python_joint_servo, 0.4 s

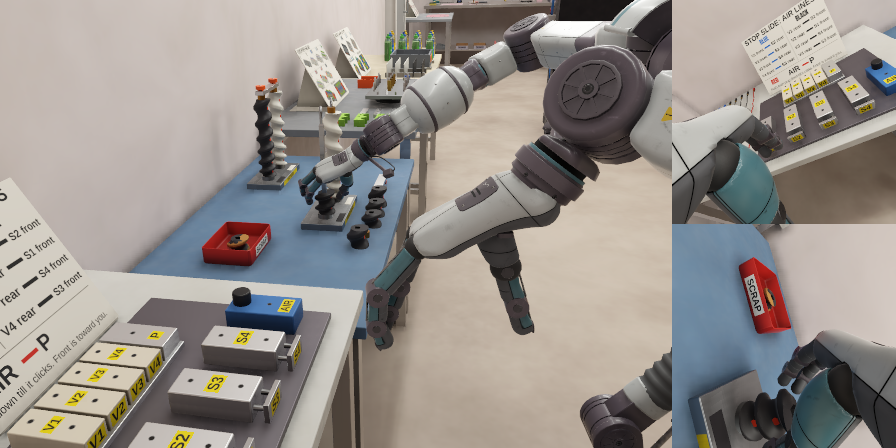R joints 112 84 -112 98 23 -28 36, 705 -671 88, 25 -50 -83, 95 31 10, 70, tips 21 13 154, 34 103 155, 9 104 154. L joints 75 87 -37 139 66 -75 54, 543 346 329, 0 0 -100, -100 0 0, 119, tips 22 14 152, 30 -130 154, 6 -130 154. Torso joints 421. Base. Camera 650 850 664, 2 -92 -40, -100 0 -4
right.servo_j([1.963, 1.459, -1.953, 1.710, 0.396, -0.491, 0.624])
right.gripper.move(0.070)
right.move_thumb(0.021, 0.013, 0.154)
right.move_index(0.034, 0.103, 0.155)
right.move_middle(0.009, 0.104, 0.154)
left.servo_j([1.306, 1.517, -0.648, 2.435, 1.156, -1.309, 0.939])
left.gripper.move(0.119)
left.move_thumb(0.022, 0.014, 0.152)
left.move_index(0.030, -0.130, 0.154)
left.move_middle(0.006, -0.130, 0.154)
torso.move(0.421)
base.move(0.000, 0.000, 0.000)

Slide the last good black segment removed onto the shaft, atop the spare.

right.servo_j([1.957, 1.498, -1.926, 1.833, 0.367, -0.580, 0.646])
right.gripper.move(0.071)
left.servo_j([1.306, 1.519, -0.648, 2.435, 1.157, -1.307, 0.939])
